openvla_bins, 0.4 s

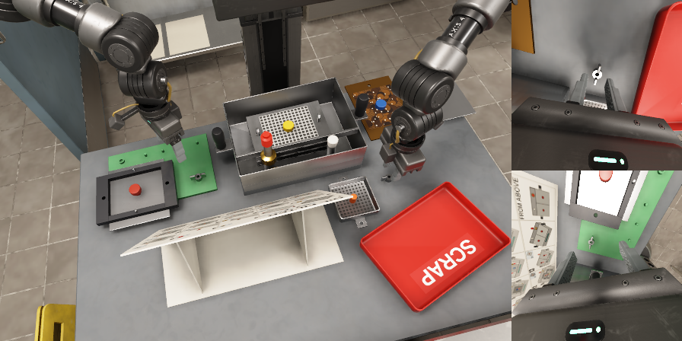R -203 -58 879, 6 57 82, -64 -61 47, 78. L 340 -2 916, 9 50 86, 28 82 -50, 32. Base. Camera 865, -9 -50 -86

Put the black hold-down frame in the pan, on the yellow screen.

72 162 140 142 161 174 181 128 128 128 128 128 128 74 128 128 128
